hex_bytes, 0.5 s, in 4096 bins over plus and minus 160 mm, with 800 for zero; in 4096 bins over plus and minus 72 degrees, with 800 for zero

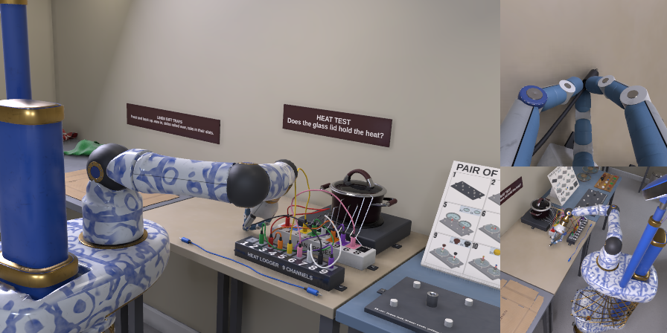R 19 558 1509, -33 79 52, 52 -31 80, 4, tips 0 -10 147, 10 6 147, -8 4 147. Base. Camera 590, 1 24 97, 100 -4 0

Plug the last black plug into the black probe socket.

9448D65CB8287BE84BFFF8008387E97E27E17EB8308077F4800800800
